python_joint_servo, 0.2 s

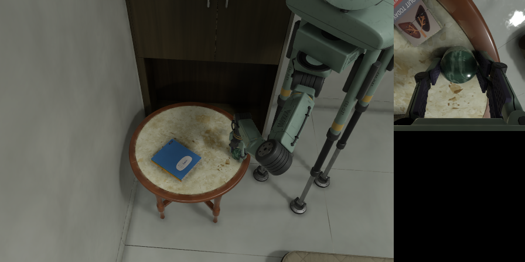R joints -23 87 138 139 131 64 50, 396 -148 539, 0 0 -100, -4 100 0, 58. Torso joints 593. Base. Camera 1202 410 1933, -43 -45 -79, -72 69 0
arm.servo_j([-0.395, 1.510, 2.401, 2.420, 2.294, 1.117, 0.878])
arm.gripper.move(0.058)
torso.move(0.593)
base.move(0.000, 0.000, 0.000)

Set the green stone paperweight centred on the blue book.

arm.gripper.move(0.044)
